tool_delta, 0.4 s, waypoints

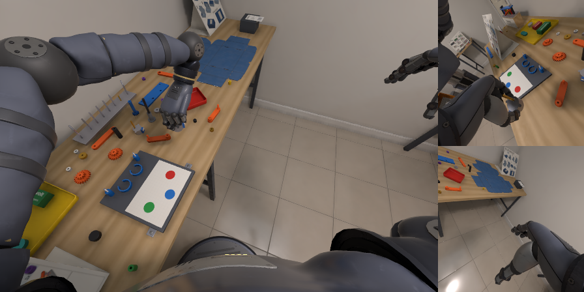R 429 267 320, 0 100 0, -14 0 99, 96, tips 15 -12 123, 21 106 124, 4 106 125, -13 107 122, -28 104 102. L -138 434 384, -1 100 0, 47 0 88, 18, tips 15 -24 124, 15 -68 125, 6 -45 62, -10 -43 56, -22 -42 51. Base. Camera 1395, 0 83 56, 100 0 0

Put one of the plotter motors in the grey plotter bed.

R501500499500500500500t500500500 L523463516501499438484t501486497i502513496m500501501r500501500l500500500 B500500500
